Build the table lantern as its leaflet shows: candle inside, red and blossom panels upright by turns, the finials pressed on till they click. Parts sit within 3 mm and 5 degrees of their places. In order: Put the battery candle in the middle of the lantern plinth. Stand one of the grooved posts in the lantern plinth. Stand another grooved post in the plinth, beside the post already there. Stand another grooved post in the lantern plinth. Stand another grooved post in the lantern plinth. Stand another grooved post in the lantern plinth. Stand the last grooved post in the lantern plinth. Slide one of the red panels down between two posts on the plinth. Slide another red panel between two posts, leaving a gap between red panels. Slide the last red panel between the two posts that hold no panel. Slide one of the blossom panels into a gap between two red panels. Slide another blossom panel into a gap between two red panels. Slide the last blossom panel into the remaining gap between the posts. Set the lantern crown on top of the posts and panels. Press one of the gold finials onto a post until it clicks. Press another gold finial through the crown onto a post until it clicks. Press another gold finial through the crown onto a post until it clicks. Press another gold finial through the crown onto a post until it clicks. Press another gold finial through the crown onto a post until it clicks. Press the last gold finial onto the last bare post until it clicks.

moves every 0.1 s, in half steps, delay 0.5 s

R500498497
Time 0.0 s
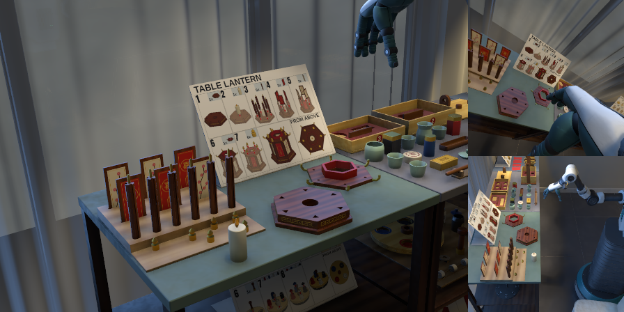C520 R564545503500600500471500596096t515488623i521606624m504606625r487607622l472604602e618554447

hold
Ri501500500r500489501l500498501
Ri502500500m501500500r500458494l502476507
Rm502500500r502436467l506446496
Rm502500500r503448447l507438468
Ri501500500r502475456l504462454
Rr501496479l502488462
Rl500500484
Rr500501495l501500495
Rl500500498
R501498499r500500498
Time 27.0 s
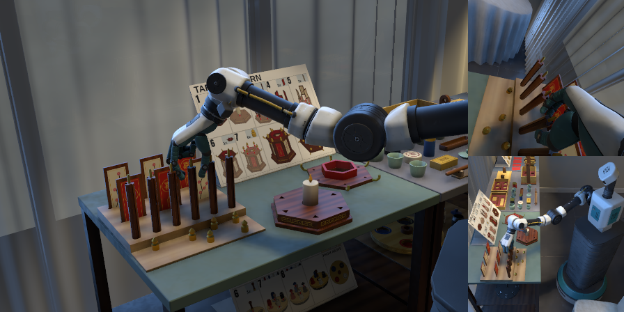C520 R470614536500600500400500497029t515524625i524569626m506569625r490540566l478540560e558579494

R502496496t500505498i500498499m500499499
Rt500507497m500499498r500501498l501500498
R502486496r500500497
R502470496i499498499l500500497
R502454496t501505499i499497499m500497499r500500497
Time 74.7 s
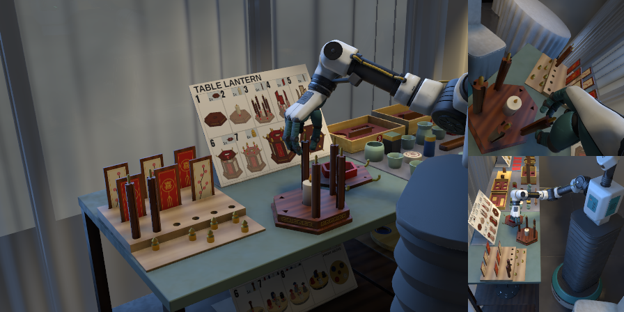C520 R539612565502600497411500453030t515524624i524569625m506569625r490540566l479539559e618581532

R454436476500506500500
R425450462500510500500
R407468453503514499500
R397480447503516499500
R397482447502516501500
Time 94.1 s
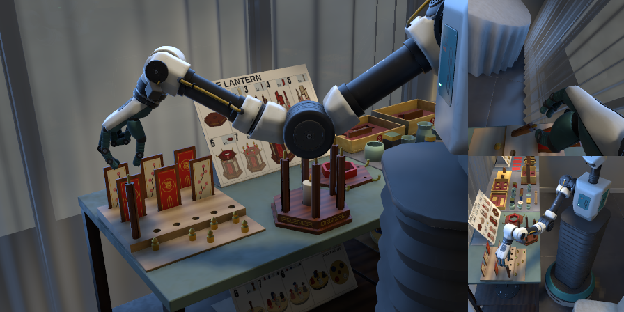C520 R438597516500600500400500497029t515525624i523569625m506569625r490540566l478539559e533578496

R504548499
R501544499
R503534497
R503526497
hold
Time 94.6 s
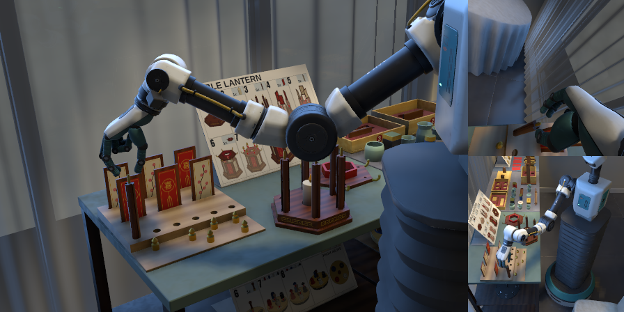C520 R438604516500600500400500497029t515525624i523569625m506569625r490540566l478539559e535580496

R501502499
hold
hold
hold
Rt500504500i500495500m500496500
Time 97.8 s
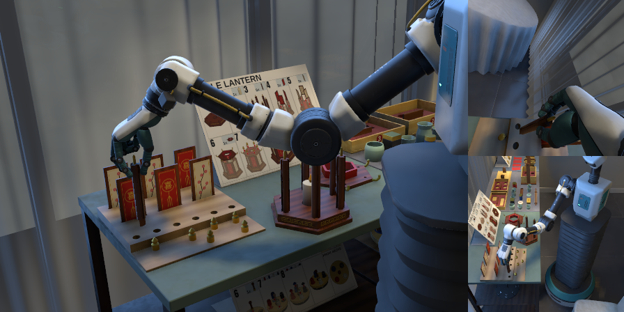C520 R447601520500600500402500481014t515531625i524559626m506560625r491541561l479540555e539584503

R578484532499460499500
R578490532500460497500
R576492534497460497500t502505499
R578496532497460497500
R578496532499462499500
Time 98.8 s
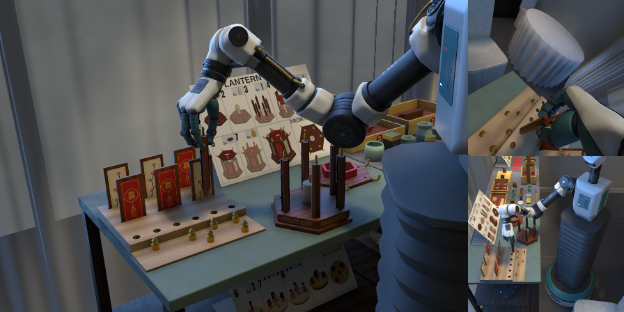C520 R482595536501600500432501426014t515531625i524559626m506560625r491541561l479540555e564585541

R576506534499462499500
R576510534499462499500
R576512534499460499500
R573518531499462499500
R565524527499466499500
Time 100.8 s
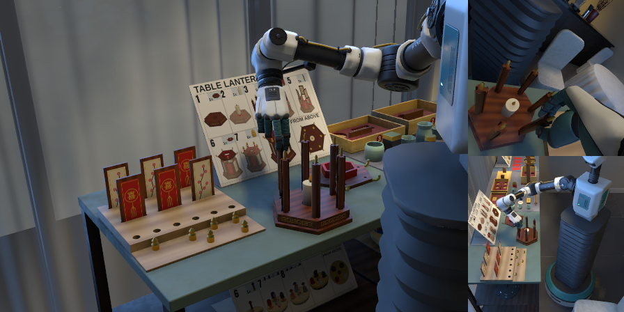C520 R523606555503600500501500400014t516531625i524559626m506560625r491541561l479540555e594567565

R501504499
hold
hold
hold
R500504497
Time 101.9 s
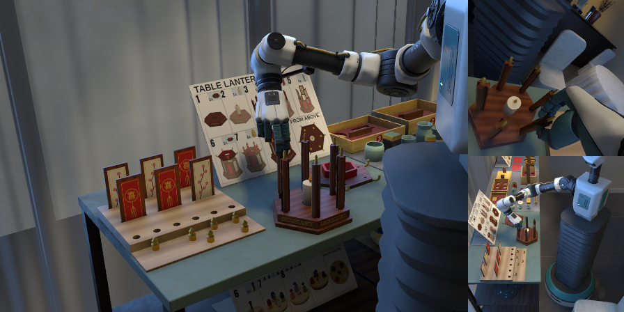C520 R523609555503600500502500400014t515531624i524559626m506560625r491541561l479540555e594569564

Rt501504499i499497499
Rt500501500i500499500m500499500
Rt500499500i500501500m500501500
Rt500497500i500503500m500504500
Rt500495500i500505500m500506500
Rt500493500i500510500m500508500r500500502l500500502
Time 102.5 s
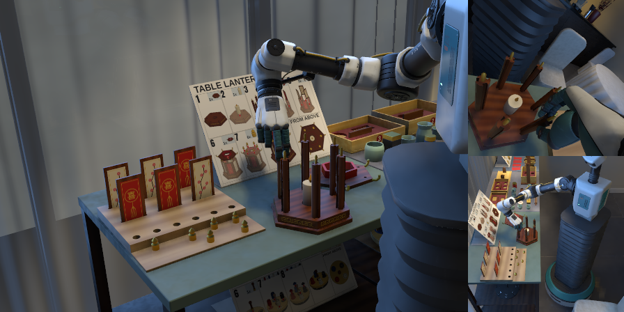C520 R523612555503600500501500400014t515531624i524559626m506560625r491541561l479540555e594570563

Rt500497500i500508500m500505500l500499503
Ri500505499
Rr499500502l500499502
hold
Rr500500502l500500501
Rr500500502
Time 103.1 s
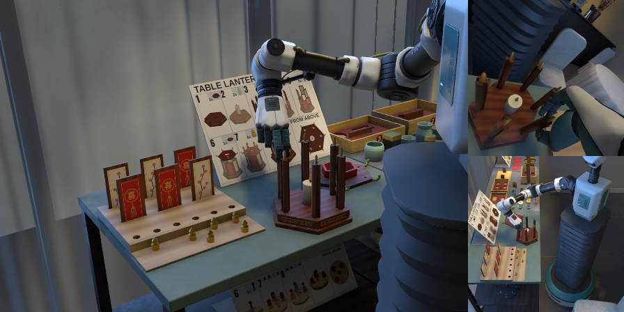C520 R523612555503600500501500400029t515524624i524568626m507568625r491541563l479540557e594570563

R501494499i500499500
R501476499
R500454497
R500436497
R497432497500504500500
R484438501500514500500
R469450504500526500500
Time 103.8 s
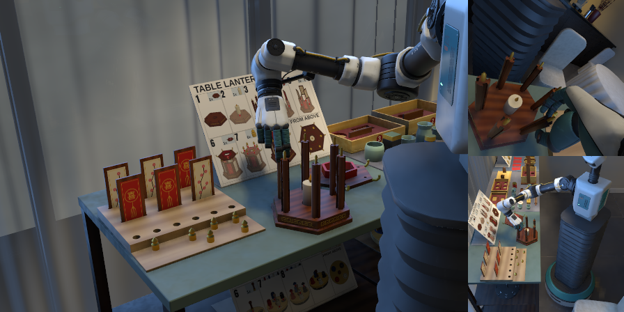C520 R523611555503600500501500400029t515525624i524569625m507569625r490540566l478539559e594569564

R454470506500534500500
R449488506500538500500
R446496506500542500500
R447496507501542499500
R447496507503542500500
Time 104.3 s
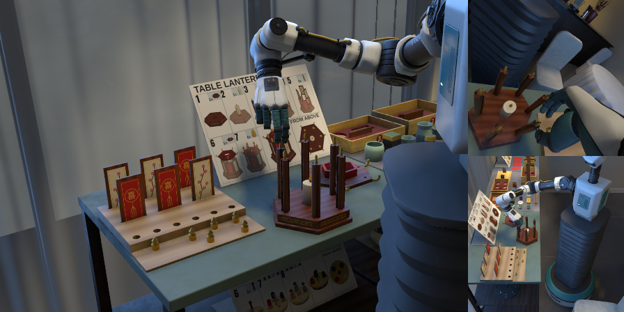C520 R521598555503600500496500400029t515525624i524568625m507569625r490540566l478539559e593562567

R447498507501542501500
R446498506501542501500
R447498504501542501500
R449496500501542501500
R450496499501542501500
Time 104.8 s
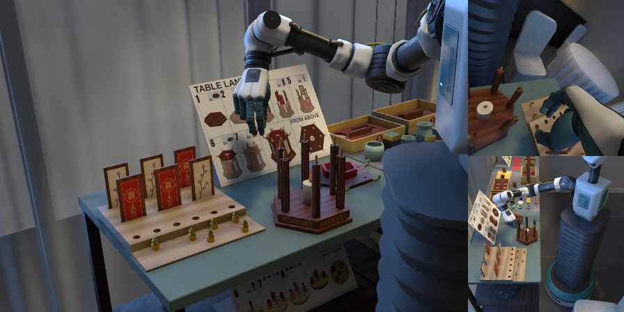C520 R507595558504600499460501409029t515525624i524568625m507569625r490540566l478539559e586567564

R451496496503540500500
R449496495503540500500
R451496490501542501500
R452496489501542501500
R451496488501542501500
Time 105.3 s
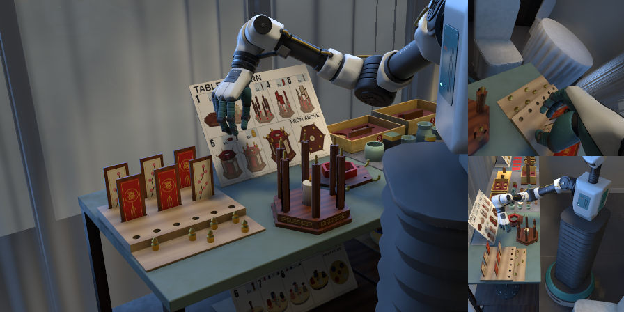C520 R495595559503600498432501426029t515525624i524568625m507569625r490540566l478539559e579573559

R451496488503542500500
R451498488503540500500
R451498488503540500500
R451498488501542501500
R452496489501542501500
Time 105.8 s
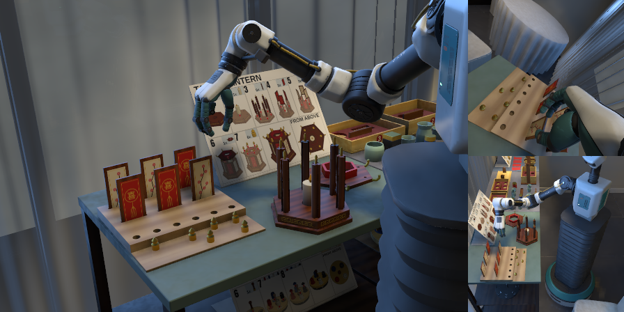C520 R481595558502600498409501458029t515525624i524568625m507569625r490540566l478539559e570580549

R452496489503542500500
R452496489503542500500
R451500485503542500500
R453502483503540500500
R454506479503542500500
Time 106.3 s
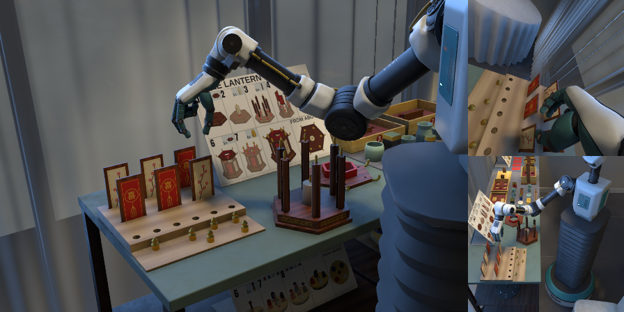C520 R470595556502600498401501489029t515525624i524568625m507569625r490540566l478539559e557585536

R454510476503542500500
R455514474503542500500
R455518474503540500500
R455520471501542501500
R456522469501542501500
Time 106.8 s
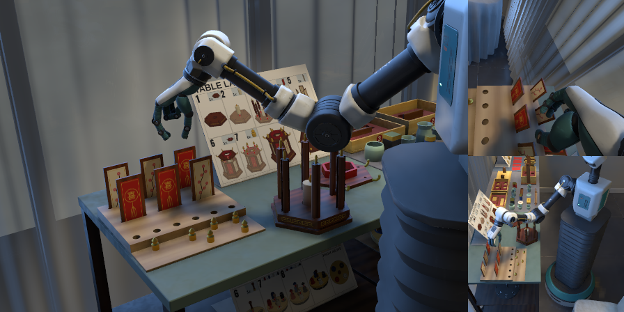C520 R458596553501600498403502524029t515525624i524568625m507569625r490540566l478539559e545584521

R455522468501542501500
R456522469503540500500
R456522469503540500500
R459522470503538500500
R467524476501532501500
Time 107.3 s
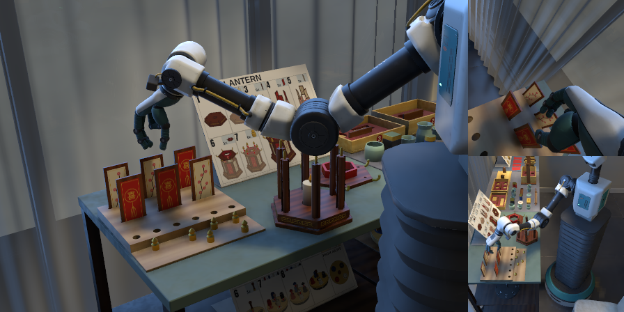C520 R446601547501600498418501557029t515525624i524568625m507569625r490540566l478539559e535579507

R480524483501522501500
R492514491501512501500
R499502496
R503496497
hold
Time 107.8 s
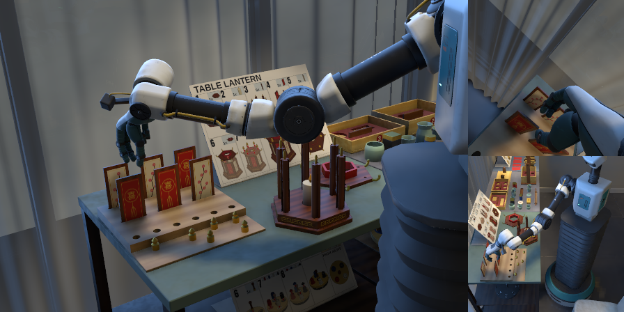C520 R434608540501600500443501582029t515525624i524568625m507569625r490540566l478539559e526567499

hold
R501510499t500505500i500496500m500496500
R501526499
R504536499t500501500i499500500m500499500
R503534497t500504499i499499500m500498499r500500498l501500499
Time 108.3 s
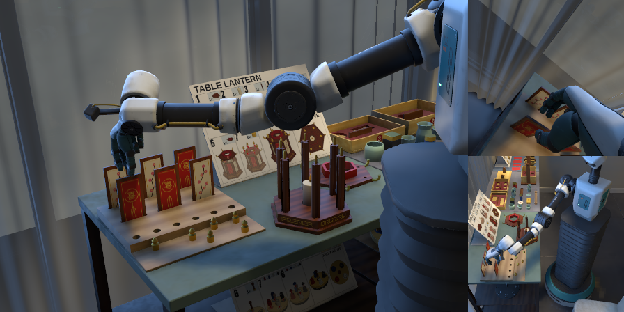C520 R433610539500600500448500585029t515525624i524568625m507569625r490540566l478539559e524564498

R503526497t500499500i500501500m500499500r500499500l501500501
R501518499t500504500i500498500m500497500r500500499l500500499
Rt500502500r500500498l500500498
R503500497t500503500i500498500r500500497
Rt500498500i500499500m500501500r500500501l500500501
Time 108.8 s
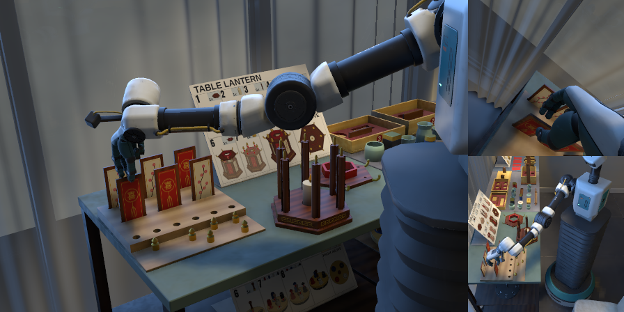C520 R433616539500600500447500585023t515528624i524566625m507566625r490540566l478539559e524564498

hold
Rr500500502
Rr500500501
hold
R506494497
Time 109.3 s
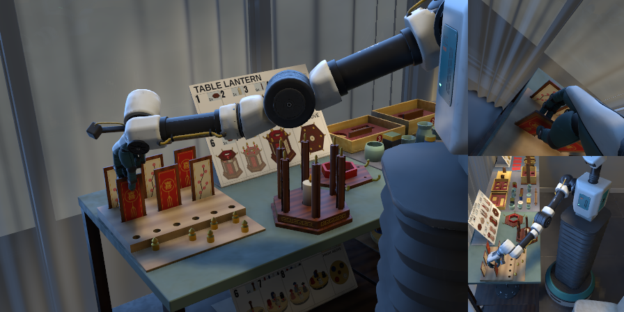C520 R433620539500600500448500585017t515531624i524564625m506563625r490540563l479539557e524563498

hold
hold
hold
Rt500504500i500496500m500495500
hold
Rt500504500i500496500m500495500
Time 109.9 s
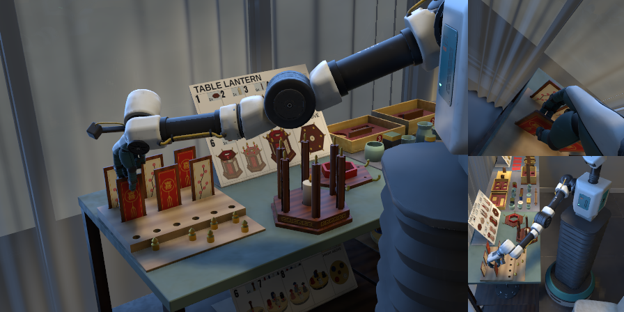C520 R433619539500600500447500585020t515529624i524564625m507564625r490540566l478539559e524564498

Rt500504500i500496500m500495500
Rt500504500i500496500m500495500
Ri500496500m500495500
Rt500504500i500495500m500495500
Rt500504500m500495500
Rt500499500i500495500m500500499
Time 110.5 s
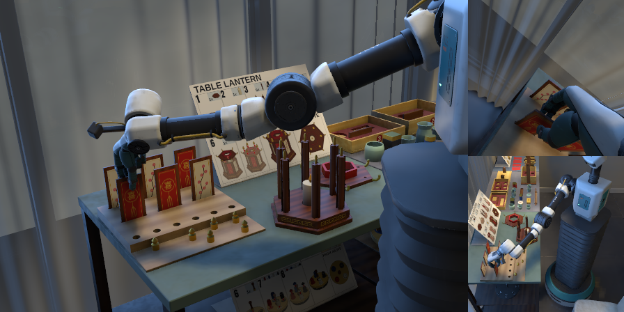C520 R433619539500600500447500585010t515533624i524559625m507558625r490540566l478539559e524564498

Rt500504499i500499500m499498499
Rt500505498i499500499m499498498r500501498l501500498
Rt500507498i499500499m500496499r500500497
R503486497i500498499l501500497
R503468497r500500497
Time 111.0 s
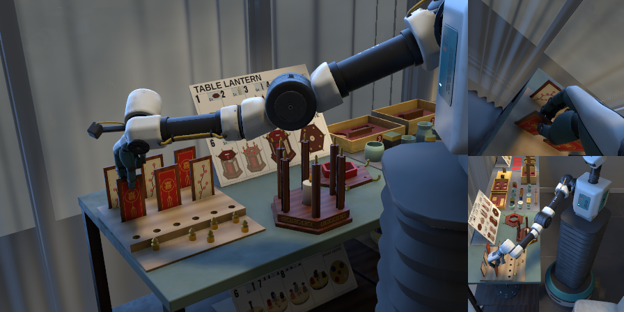C520 R433619539500600500447500585003t515536625i524554626m507553626r490540566l478539559e524564498

R504446496500498500500l500501498
R509428495500496500500
R518420490500490500500
R532418482500482500500
R542420475500476500500
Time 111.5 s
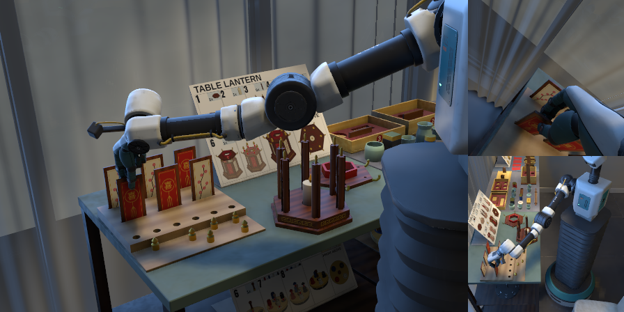C520 R433617539500600500448500585002t515537624i524554625m507553626r490540563l479539556e525564498

R551414470500470500500
R557410468500466500500
R560408465499462499500
R558408466500464497500
R555406469501466499500
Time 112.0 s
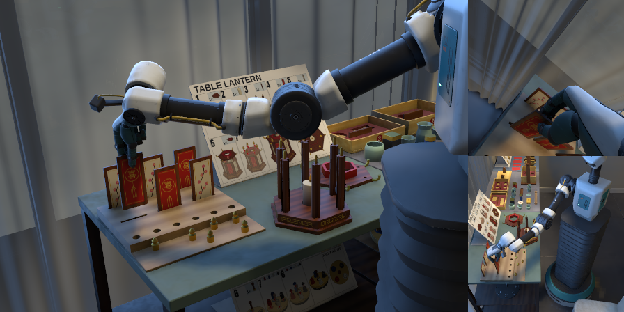C520 R437602537500600500440500580002t515537624i524554625m507553626r490540561l479540555e529572496

R550412471500470500500
R540432475499476499500
R529456482499482499500t501505499r500501499
R515478489
R507488496500496500500
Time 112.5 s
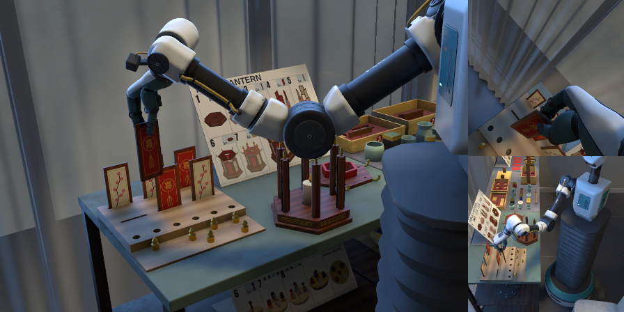C520 R451580530499600500420499560002t515537624i524554625m507553626r490540561l479540555e532577494

hold
hold
hold
B498501497
B492506488
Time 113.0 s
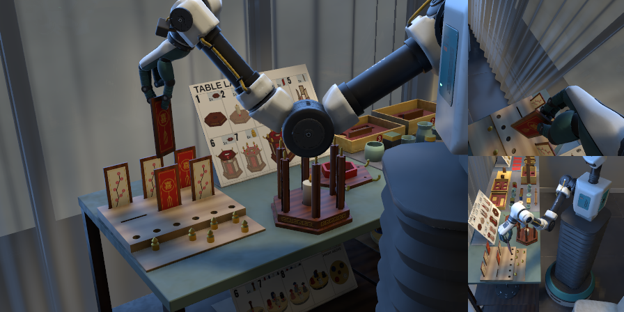C520 R458569526499600500411499546002t516537625i524554625m507553626r490541561l479540555e531576494

B483513474
B473520460
B465526447
B460531438
R503496494 B456535432
B453538427
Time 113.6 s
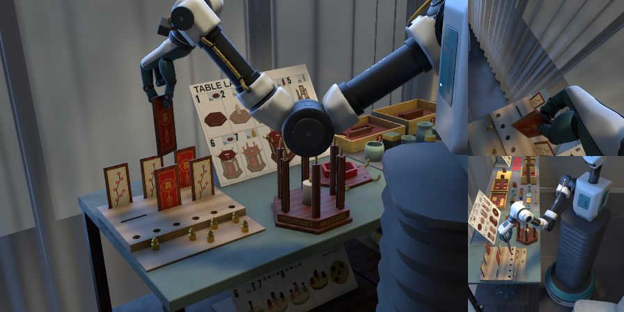C520 R461569528500600500412500548002t516537625i524554625m507553626r490541561l479540555e536576494

B453538427
B454537428
B458533435
B462530442
B470523453
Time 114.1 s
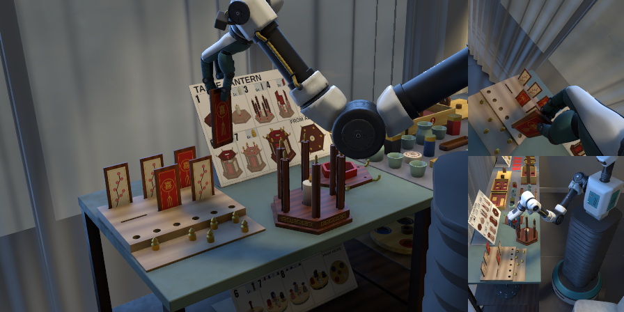C520 R498568534499600500424499565002t516537625i524554625m507553626r490541561l479540555e565576485

B477517465
B486510479
hold
hold
hold
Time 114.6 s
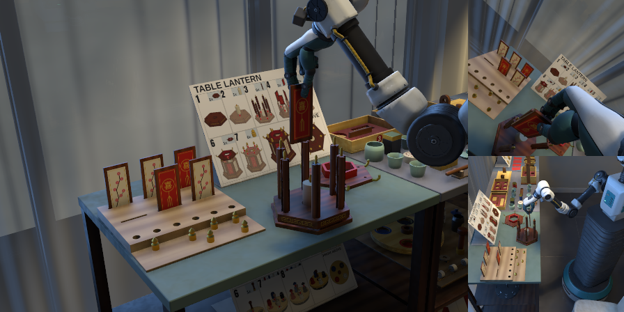C520 R542568532499600500443499582002t516537625i524554625m507553626r490541561l479540555e592576472

hold
hold
hold
hold
hold
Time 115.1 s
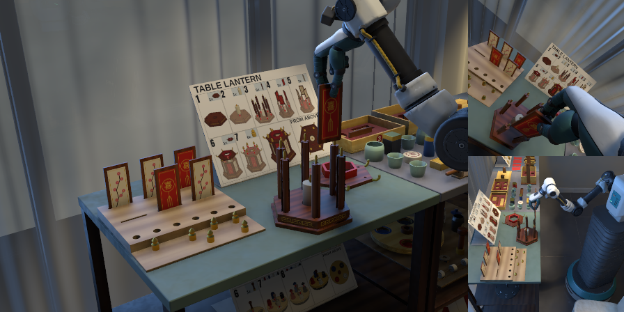C520 R547569532499600500446500584002t516537625i524554625m507553626r490541561l479540555e596576469

hold
hold
hold
R503504499504496499500
R503512503507492498500
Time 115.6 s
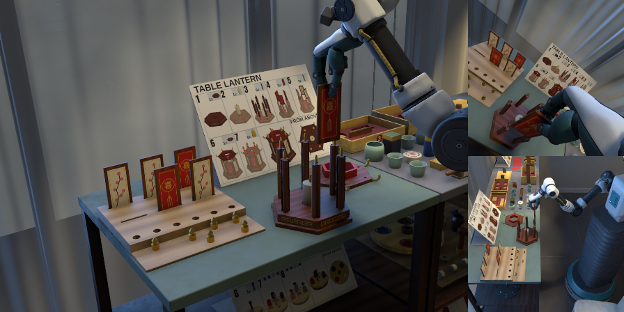C520 R547568532499600500446499584002t516537625i524554625m507553626r490541561l479540555e596576469

R503520503505492497500
R502522501503494499500
R501514498
R501504498
hold
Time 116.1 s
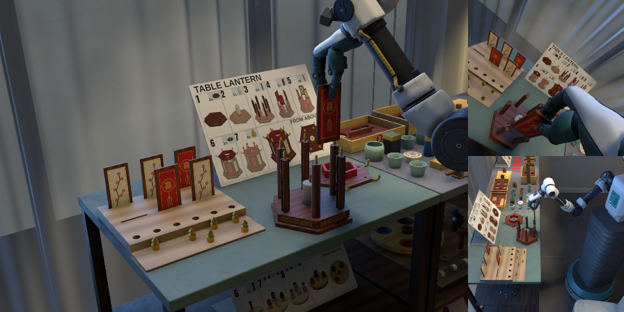C520 R547569533500600502445499583002t516537625i524554625m507553626r490541561l479540555e597577468

hold
R501508496
R501520496
R501528496
R499524496
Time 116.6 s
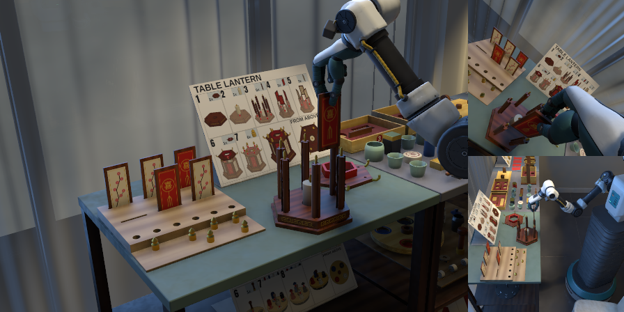C520 R548573534500600503442497581002t516537625i524554625m507553626r490541561l479540555e598579468

R499514496
hold
hold
R501502498
R501508498
hold
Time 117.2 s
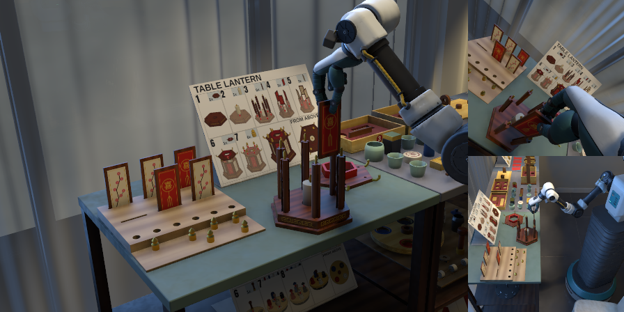C520 R548579533501600503442498581002t516537625i524554625m507553626r490541561l479540555e600583466

hold
hold
R501516498
R501538496
R501564496
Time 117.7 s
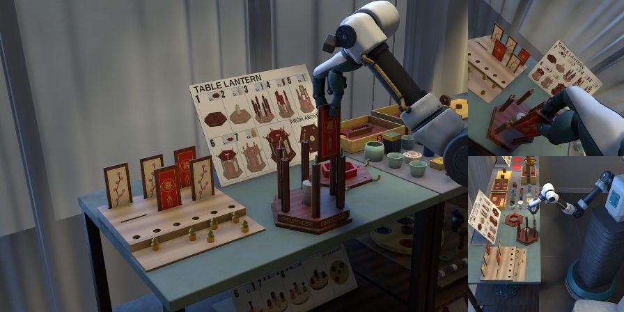C520 R548581534500600503442498581002t516537625i524554625m507553626r490541561l479540555e601583466

R499572496502500501500
R499580496
R499578496
R501578496
R501572498
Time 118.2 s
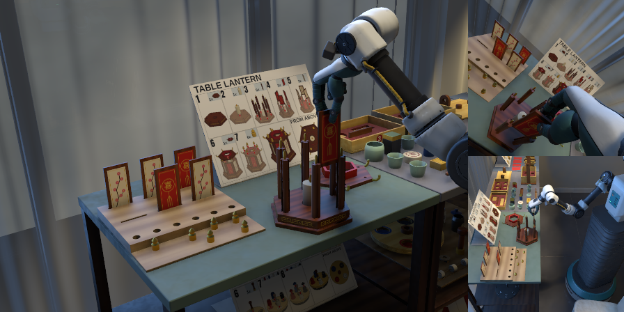C520 R548586534501600503442498581002t516537625i524554625m507553626r490541561l479540555e604587464

R501556496
R501538496
R501516496
hold
hold
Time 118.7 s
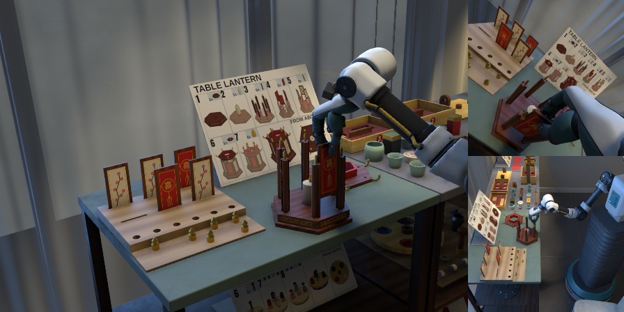C520 R548606533501600504442497581002t516537625i524554625m507553626r490541561l479540555e610594459

hold
Rt500504499i499499500
Rt500501500m500499500
Rt500499500i500501500m500501500
Rt500497500i501503500m500503500
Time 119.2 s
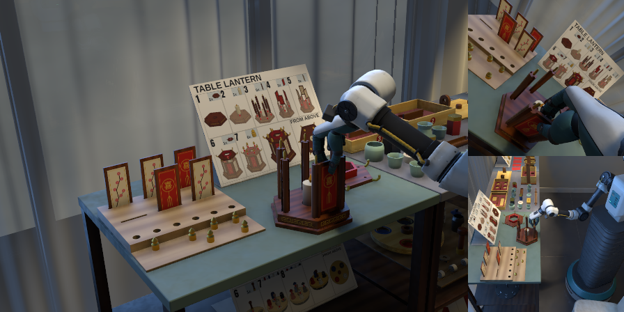C520 R548613533500600504442497581002t516536625i524554626m507553626r490541561l479540555e612596458

Rt500495500i501506500m500506500
R499496497t500491500i500510500m500512500r500500502l500500502
Rt500495500i499508500m500509500
Rr500500503
Ri500501500l500500502
Rm499500500r500500502
hold
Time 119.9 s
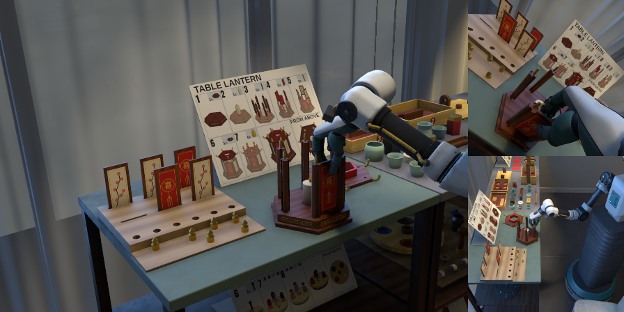C520 R548613533500600504442497581017t516529625i524562626m507562626r490541562l479540556e612596458

Rt499501500r500499501l500499501
R501492498r500499501
R501476498
R501456498r500500501l501500501
R501438496
R497430495
R482426496500504500500
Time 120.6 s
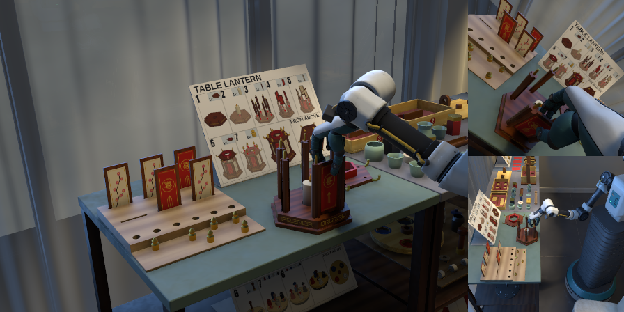C520 R548613533500600504442497581020t515529625i524564626m506564626r490541565l478539559e612596458

R461430498498508499500
R427446499498514499500
R401470499498518499500
R387494498497520501500
R391514500497520501500
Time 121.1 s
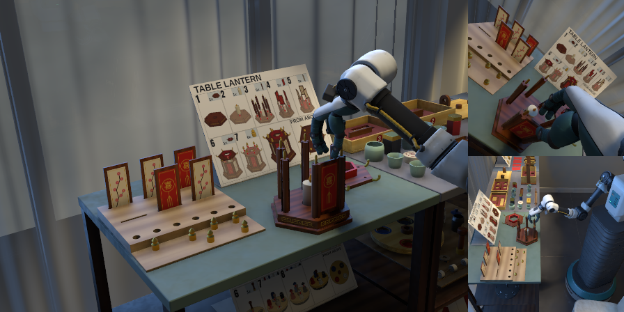C520 R547600533500600504442497582020t515529625i524564626m506564626r490541566l479539560e607591461

R405538500499518502500
R424558500499514502500
R446562497499510502500
R467552498499508502500
R484532497
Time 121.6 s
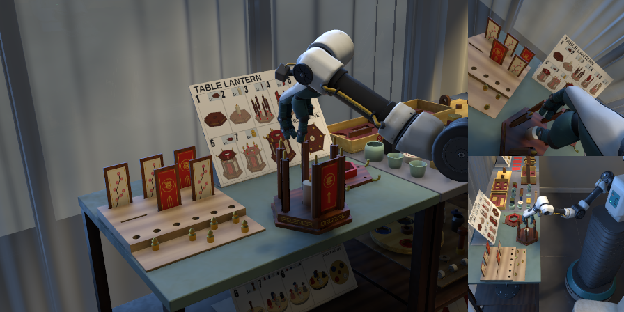C520 R521595534501600501456500590020t515529625i524564626m506564626r490541566l479539560e590574462

hold
hold
hold
hold
B503499501
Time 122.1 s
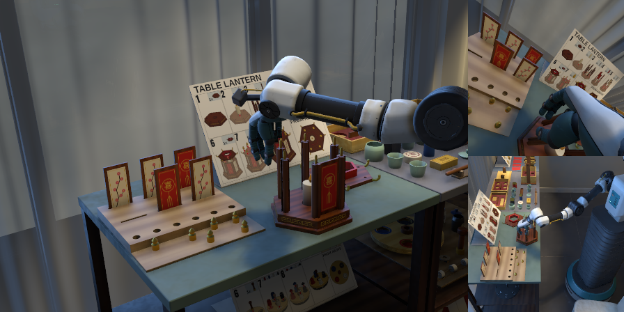C520 R511607534501600500463501593020t515529625i524564626m506564626r490541566l479539560e585564464

B509498504
B516496508
B524494511
R495502502 B531492514
B536491516
B540490519
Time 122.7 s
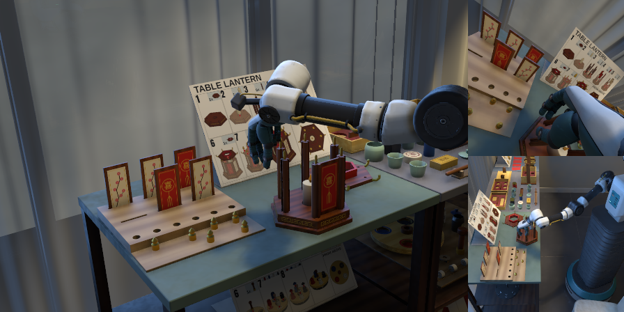C520 R511607534500600500462500593020t515529625i524564626m506564626r490541566l479539560e584564465

B543490520
B545490521
B545489521
B543489520
B541490519
